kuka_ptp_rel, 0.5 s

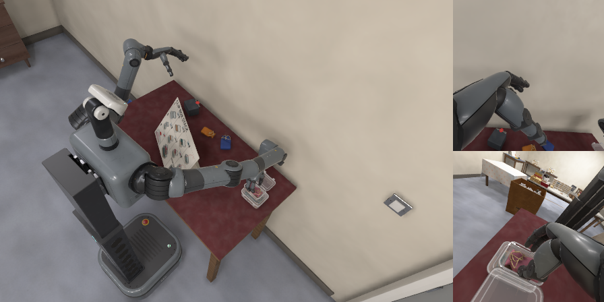R joints 66 44 -89 29 -84 105 5, 542 -396 109, -3 -24 -97, -100 9 1, 43, tips 17 17 124, 26 76 125, 6 77 125, -13 41 67. L joints 31 26 13 128 51 -91 57, 572 199 507, 25 -75 -62, -97 -19 -16, 96, tips 17 13 122, 29 -106 123, 6 -107 125, -18 -107 121. Torso joints 747. Base. Camera -212 -679 1476, 48 32 -81, 66 -74 10

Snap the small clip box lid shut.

R: PTP_REL {A1 2.85, A2 5.35, A3 0.75, A4 7.59, A5 0.45, A6 3.15, A7 2.76}
R: GRIP(42.6)
L: PTP_REL {A1 0.06, A2 0.01, A3 -0.05, A4 -0.18, A5 -0.02, A6 0.06, A7 -0.05}
